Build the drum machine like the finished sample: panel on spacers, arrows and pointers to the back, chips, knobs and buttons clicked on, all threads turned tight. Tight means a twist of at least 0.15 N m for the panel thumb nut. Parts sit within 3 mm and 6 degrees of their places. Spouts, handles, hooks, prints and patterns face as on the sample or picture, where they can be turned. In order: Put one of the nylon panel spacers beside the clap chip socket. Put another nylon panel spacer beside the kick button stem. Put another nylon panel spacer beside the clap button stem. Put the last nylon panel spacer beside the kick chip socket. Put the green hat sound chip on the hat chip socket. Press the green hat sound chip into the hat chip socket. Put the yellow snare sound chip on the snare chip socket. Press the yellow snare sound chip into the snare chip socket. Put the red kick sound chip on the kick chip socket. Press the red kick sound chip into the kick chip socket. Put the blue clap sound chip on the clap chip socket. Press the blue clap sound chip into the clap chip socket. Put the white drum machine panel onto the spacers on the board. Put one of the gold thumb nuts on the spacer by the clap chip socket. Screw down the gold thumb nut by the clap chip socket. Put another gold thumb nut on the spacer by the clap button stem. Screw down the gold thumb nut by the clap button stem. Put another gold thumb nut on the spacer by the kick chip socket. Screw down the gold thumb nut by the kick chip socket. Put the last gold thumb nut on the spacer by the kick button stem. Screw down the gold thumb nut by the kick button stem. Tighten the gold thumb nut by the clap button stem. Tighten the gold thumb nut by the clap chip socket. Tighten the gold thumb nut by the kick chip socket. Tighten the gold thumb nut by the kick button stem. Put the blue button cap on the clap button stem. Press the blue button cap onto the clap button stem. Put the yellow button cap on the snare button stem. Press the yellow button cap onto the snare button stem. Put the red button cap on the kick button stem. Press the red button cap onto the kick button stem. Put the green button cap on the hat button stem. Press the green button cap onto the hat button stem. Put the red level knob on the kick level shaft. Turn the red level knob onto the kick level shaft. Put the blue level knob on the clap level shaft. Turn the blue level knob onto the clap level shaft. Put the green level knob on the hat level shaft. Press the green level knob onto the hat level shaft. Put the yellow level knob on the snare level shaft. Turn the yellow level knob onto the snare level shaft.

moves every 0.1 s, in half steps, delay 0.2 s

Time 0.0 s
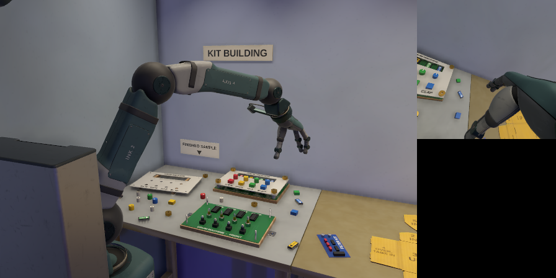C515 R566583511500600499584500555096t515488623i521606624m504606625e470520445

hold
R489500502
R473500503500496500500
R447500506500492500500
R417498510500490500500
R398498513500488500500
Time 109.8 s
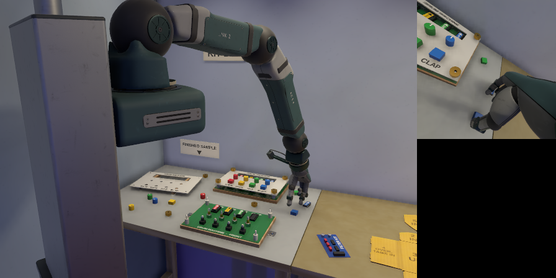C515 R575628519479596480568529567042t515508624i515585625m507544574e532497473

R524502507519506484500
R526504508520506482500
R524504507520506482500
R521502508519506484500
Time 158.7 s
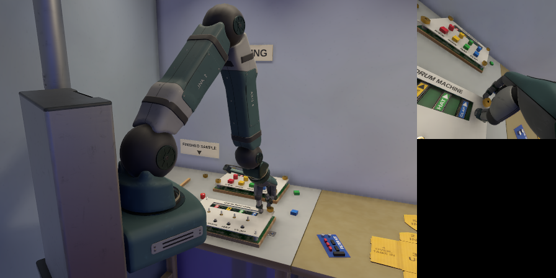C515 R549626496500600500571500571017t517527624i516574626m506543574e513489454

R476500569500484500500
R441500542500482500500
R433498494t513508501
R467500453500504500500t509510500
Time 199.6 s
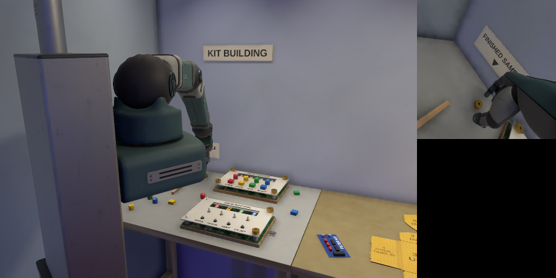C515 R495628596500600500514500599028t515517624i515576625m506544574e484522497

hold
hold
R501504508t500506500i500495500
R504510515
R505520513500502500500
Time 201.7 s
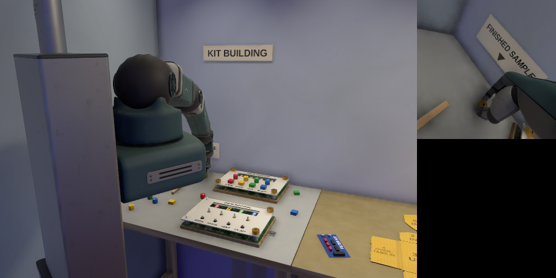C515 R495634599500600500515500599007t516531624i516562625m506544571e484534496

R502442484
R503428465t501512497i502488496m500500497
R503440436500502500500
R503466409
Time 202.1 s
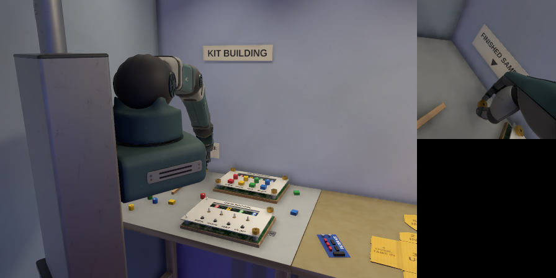C515 R496622594500600501515499599007t516531624i516562625m506544567e484516497

R504486397499504502500m500500497
R505496396499504502500
R505500396497504500500
R505502396497504500500m500501498
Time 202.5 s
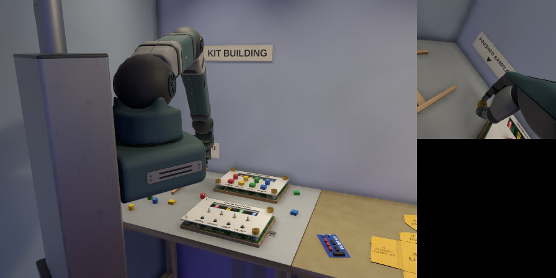C515 R496619572500600501518499598007t516531624i516562625m506544564e486495494

R504502393497504500500
R504502393500504500500
R505500396500506500500
R507502397497506500500
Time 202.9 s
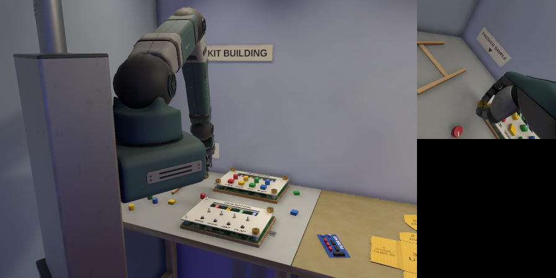C515 R497619549500600501522499598007t516531624i516562625m506545562e488485490

R505504399497506500500
R504508407500506500500
R503514433500504500500
R503516461497502500500
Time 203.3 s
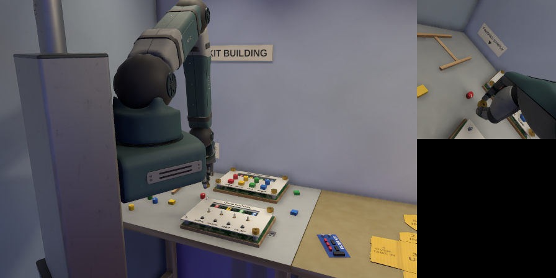C515 R498619530500600501526499597007t516531624i516562625m506545562e491480487

R503512482
hold
hold
hold
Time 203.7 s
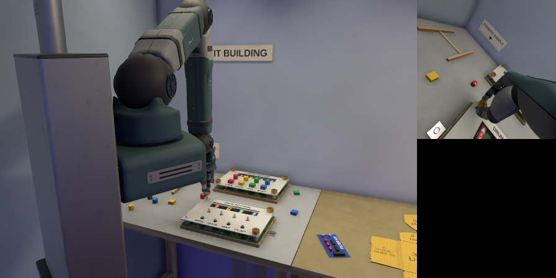C515 R498622525500600500527500596007t516531624i516562625m506545562e492481488

hold
R500504500
R498508499
R498508499
R502506501
R502506501
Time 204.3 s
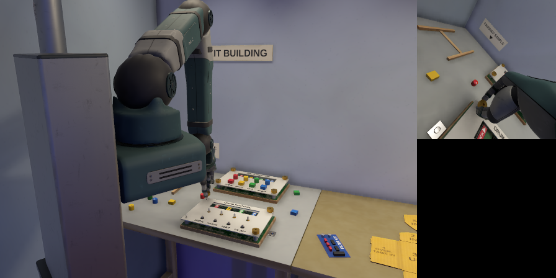C515 R498623525500600500527500596007t516531624i516562625m506545562e492483488

R500508500
R500508500
R500506500
R500504500
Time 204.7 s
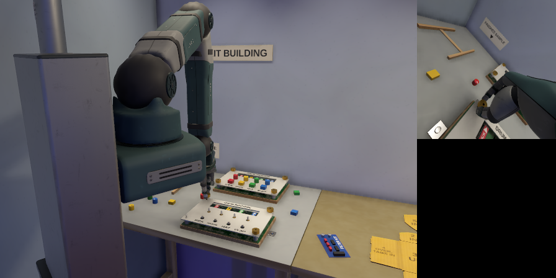C515 R498625525500600500527500596007t516531624i516562625m506545562e492484489

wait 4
Rt501506498i500494498
Rt499500500i500499500
Rt500498500i500502500
Rt500497500i500504500
Ri500503500
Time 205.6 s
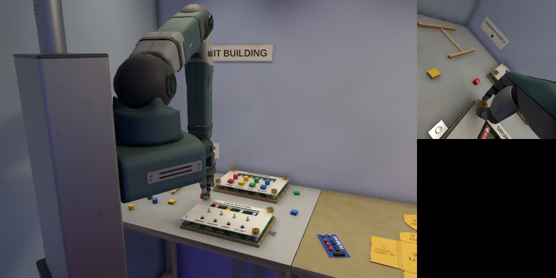C515 R498625525500600500527500596010t515529624i516563625m506545562e492485489

hold
Rt500499500i500502500m500499505
Rm500499506
R487500494500496500500m500500506
R461500482500492500500m500500503
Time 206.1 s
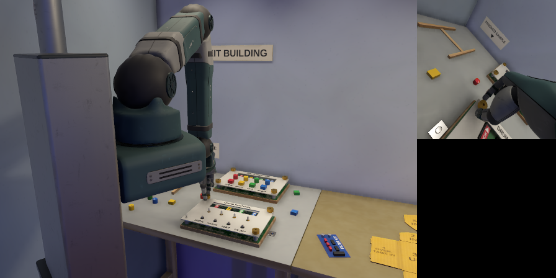C515 R498625525500600500527500596013t515527624i516566625m506544565e492485489

R480500476500498500500m500500502
R541500473500512500500m500500502
R571502496500518500500i499500500m500500502
R561502531i498492499m500500504
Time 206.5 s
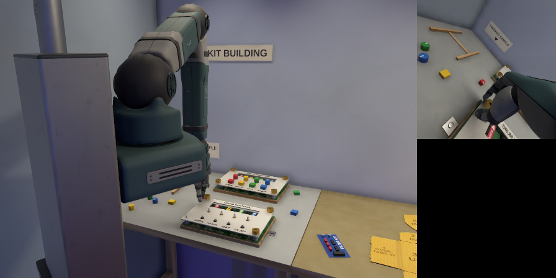C515 R495625522500600500525500597015t515527624i517569626m506544569e492484489

R510498556500498500500m500499503
R444500548501484498500m500500502
R424500510501482498500m500500501
R445498464502490501500t515506501
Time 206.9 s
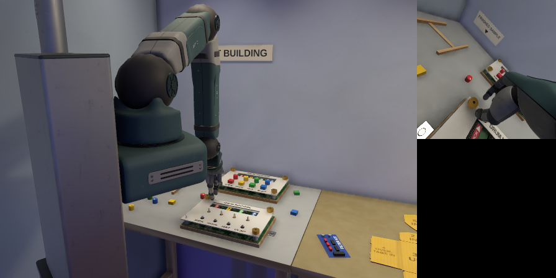C515 R502626529500600500528500596016t509524624i515567625m506543573e492485489

R496500443500504500500t510509500i500501500
R556500452500516500500t502502500
R576500490500520500500t499500500
R559502531i499492499
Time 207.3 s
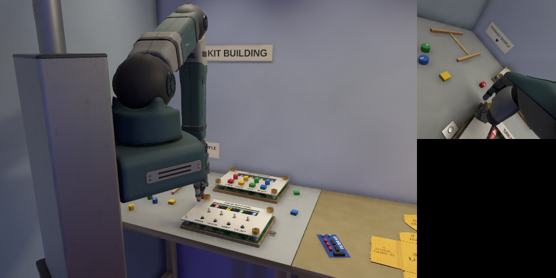C515 R495625522500600500525500597015t517527624i516570626m507543574e492485489

R507500556500498500500
R445500547500484500500
R425500509500482500500
R447498465501490498500t513508501
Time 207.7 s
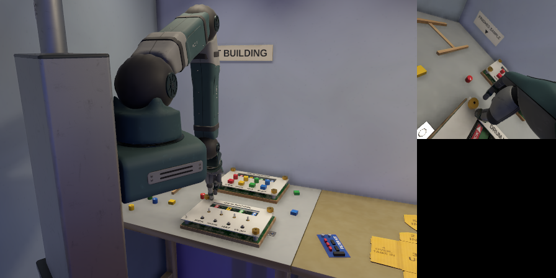C515 R501626528500600500529500596018t508523624i516568626m507543574e492485489

R496500443500502500500t507508500
R556500452500518500500t502502500
R576500490500520500500t499500500
R559502531
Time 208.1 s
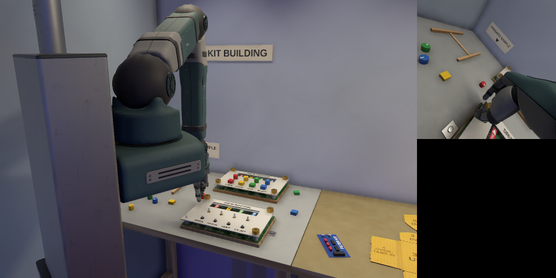C515 R497625522500600501527499596018t517527625i517575627m507543574e492485489

R507500556500498500500i499496499
R444500548500484500500
R425500509500482500500
R445498464t513507500
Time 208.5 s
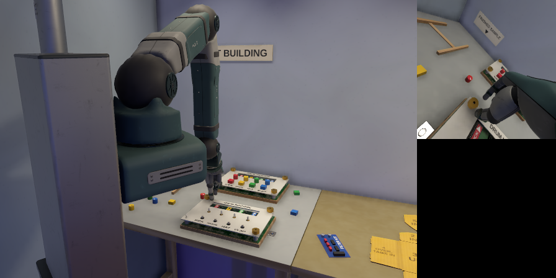C515 R499626529500600499526501596021t503520624i515567625m507543574e492485489

R496500443500504500500t508509499
R556500452500516500500t502502499
R576500490500518500500
R559502531t499499500
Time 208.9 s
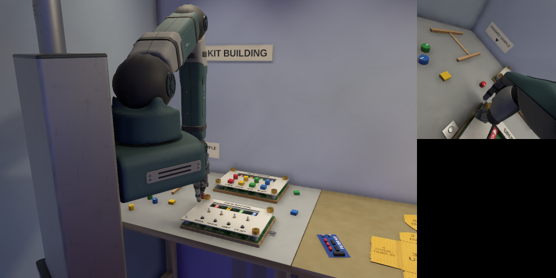C515 R495625522500600500525500597015t516527624i516570626m507543574e492485489

R508500557500498500500
R447500548500484500500
R425500509500482500500
R445498464t513507501
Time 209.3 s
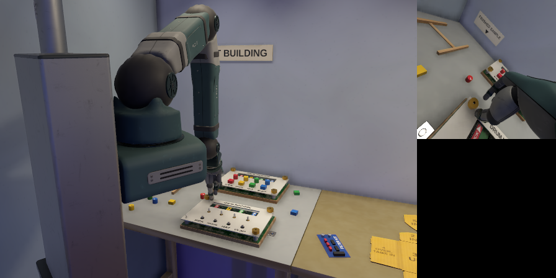C515 R502626528500600500528500596018t509523624i515568625m507543574e492486489

R496500443502504501500t508509500
R556500452500516500500t502503500
R574500489500518500500t499500500
R557504530
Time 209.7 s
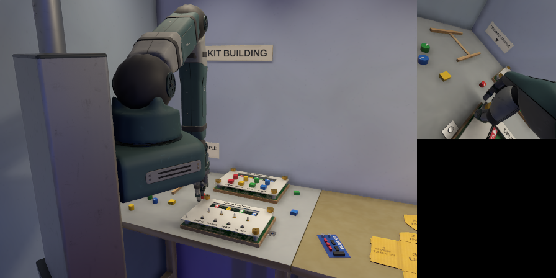C515 R495625522500600501525499597016t516527625i516571626m507543574e492485489

R507500556500498500500
R445500550500484500500
R427500510500482500500
R445498464t513508500
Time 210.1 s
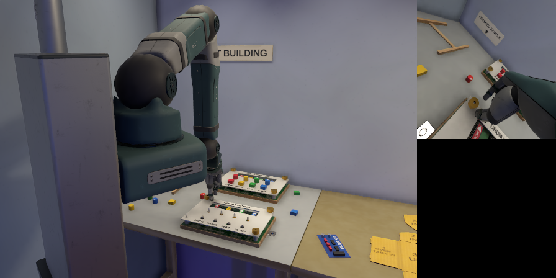C515 R501626528500600500528500596018t509523624i515568625m507543574e492486489

R496500443500504500500t508509499
R556500452500516500500t502503499
R576500490500518500500
R559502531t499499500
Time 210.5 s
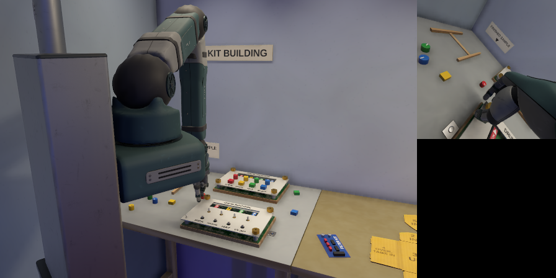C515 R495626522500600500525500597015t516527624i516570626m507543574e492485489

R507500556500498500500
R444500548500484500500
R425500509500482500500
R445498464t513508501
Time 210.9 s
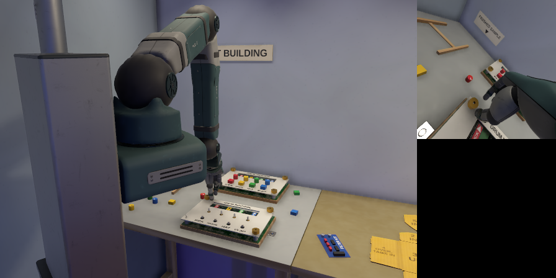C515 R499626529500600499526501596021t503519624i515568625m507543574e492486489

R496500443500504500500t507509500
R556500452500516500500t501503500
R576500490500518500500t499500500
R559502531t499499500
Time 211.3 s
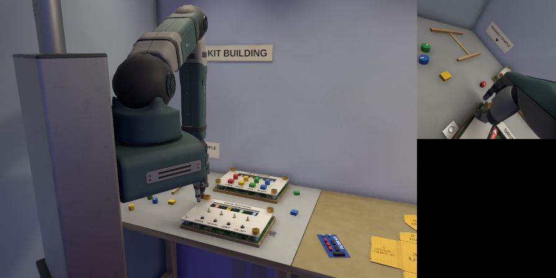C515 R495626522500600500525500597015t516527624i516570626m507543574e492485489

R507500556500498500500
R445500550500484500500
R427500510500482500500
R445498464t514507500
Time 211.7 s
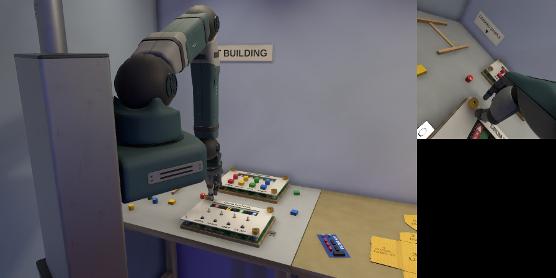C515 R501626528500600500528500596017t508524624i515568625m507543574e492486489

R496500443502504501500t509510499
R556500452500516500500t502503500
R574500489500518500500t499500500
R557502530
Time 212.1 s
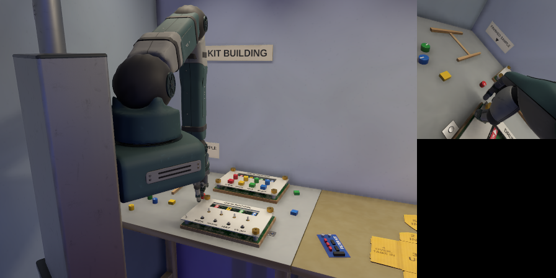C515 R495626522500600501525500597015t517527624i516571626m507543574e492485489

R507500556500498500500
R445500550500484500500
R427500510500482500500
R445498464t513507501
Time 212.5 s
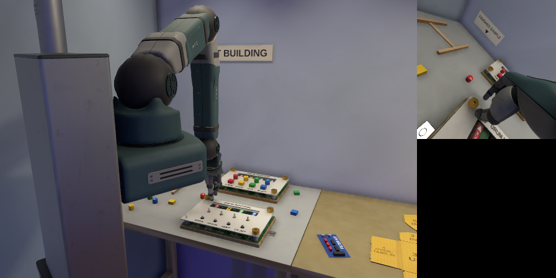C515 R501626528500600500529500596017t509523624i515568625m507543574e492486490

R496500443500504500500t508509500
R556500452500516500500t502503500
R576500490500518500500
R556502532t499499500
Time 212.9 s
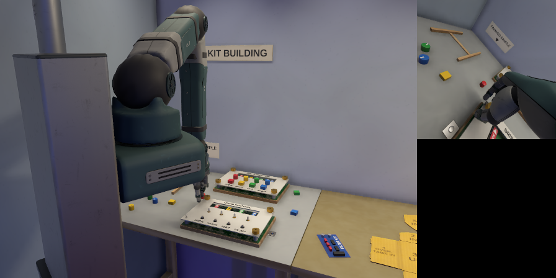C515 R495626522500600500525500597016t516527625i515571626m507543574e492485489

R506500558500498500500
R447500548500484500500
R427500510500482500500
R444498465t512508500
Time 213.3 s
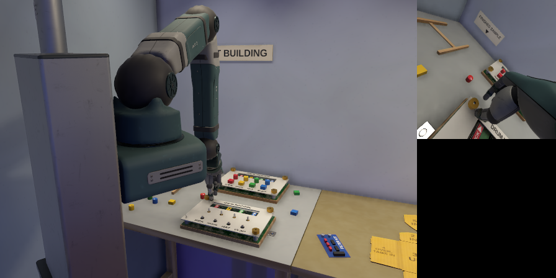C515 R499626529500600499526501596022t504519624i515568625m507543574e492486490

R496500443500504500500t508509499
R557500450500516500500t502503499
R577500488500518500500
R561502531t499499500i497493499
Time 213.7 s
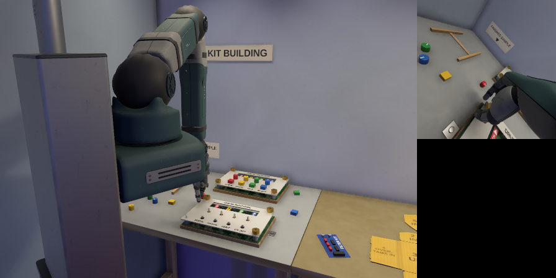C515 R495626522500600500525500597015t516527624i516569626m507543574e492485489

R534498549500504500500
R514498529
R503500507
hold
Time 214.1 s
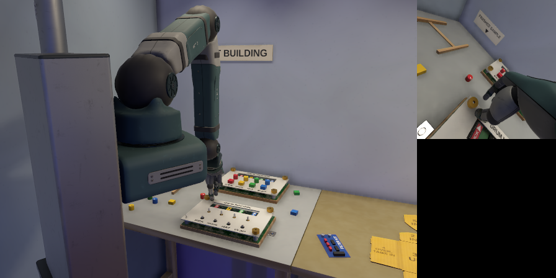C515 R505626528500600500531500595014t516526624i515568626m507543574e496486488

hold
R456500513500490500500
R419500518500480500500
R427500483500484500500
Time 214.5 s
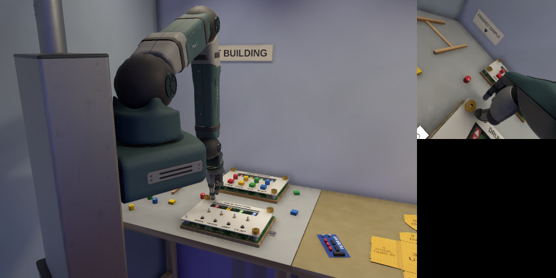C515 R502626529500600500529500596014t509526624i515567626m507543574e494486489

R457500443500496500500t519501503
R517510441500512503500t522499504
R571506469502522501500
R572500512500516500500t502500500
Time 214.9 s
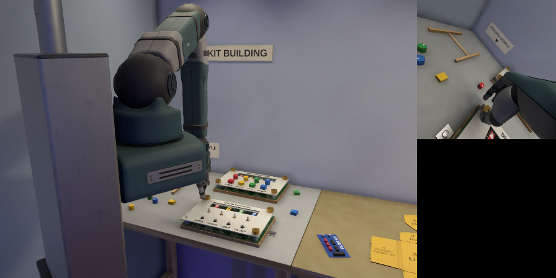C515 R495626522500600500525500597015t514527624i516569626m507543574e491485490

R541498546i499492499
R476498554500492500500t498499500
R433500536500482500500
R458498497500490500500t506504500i501500500
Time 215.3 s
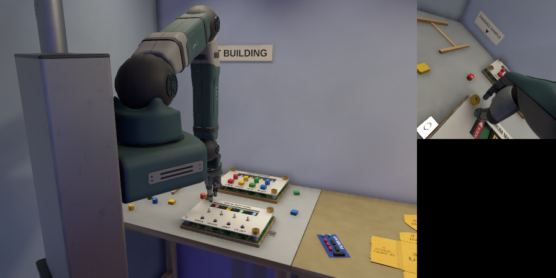C515 R503626527500600500530500595015t515526624i515567626m507543574e494486489

R504496471500504500500t514512500
R519498469500506500500t507510499
Rt502503500
Rt499499500i499500500
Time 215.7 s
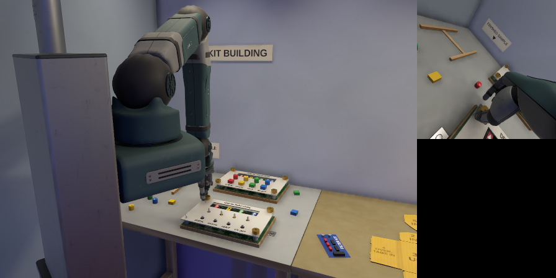C515 R498626525500600500526500596014t516526624i516567626m507543574e492485489

hold
hold
Rt499499500
hold
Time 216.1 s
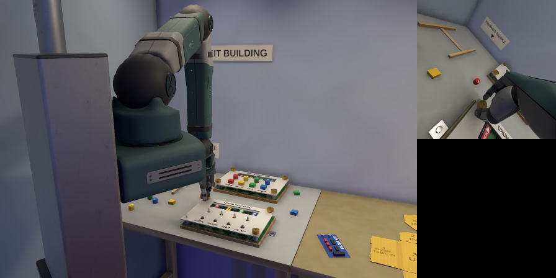C515 R498626525500600500526500596014t516527624i515567626m507543574e492485489

hold
R474502489500494500500
R459502478500492500500
R507502473500504500500
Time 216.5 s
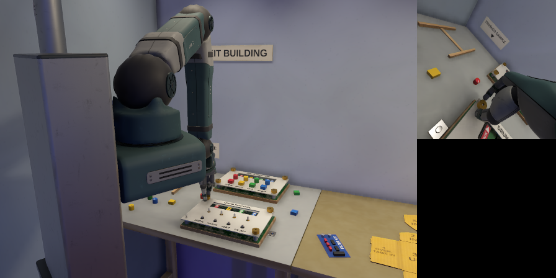C515 R496626524500600500525500597015t515526624i515568626m507543574e491485489

R564500479500518500500
R571502514500516500500
R540500548500504500500i500491498
R474498555500490500500i500498499
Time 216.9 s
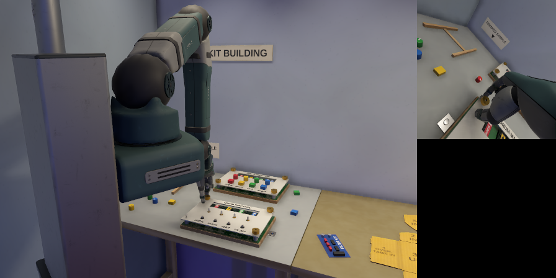C515 R503626522500600500531500595015t515526624i515569626m507543574e496486488

R427500534500482500500
R434500486500486500500
R467498450t514512500
R525500444500510500500t504505499
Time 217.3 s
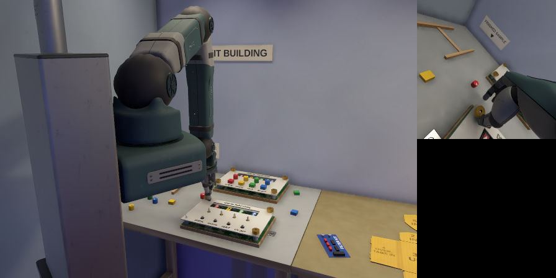C515 R495626529500600500523500597022t509519625i515567625m507543574e489486490

R573500466502520501500t501501500
R570502512500516500500t499499500i499497500
R537500548499504502500i500491499
R476498554500490500500t499500500i500498500
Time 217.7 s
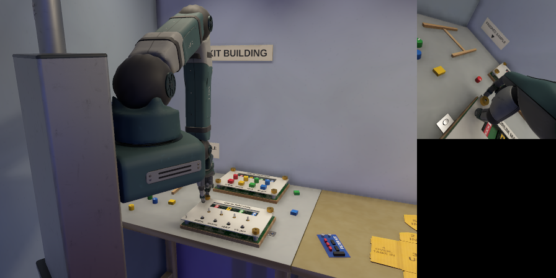C515 R503626522500600501531499595015t516526624i515569625m507543574e496486488

R433500536500482500500
R460498498500492500500
R504496471502504501500t515512500
R519498469t507510499
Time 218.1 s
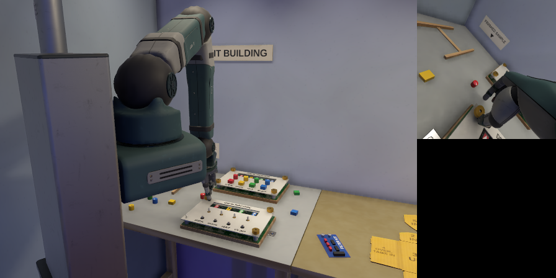C515 R496626529500600500524500597024t507516625i515567625m507543574e490486490

R509500487500502500500t503504500
R502500497t499500500
Rt498498500
Rt498498500
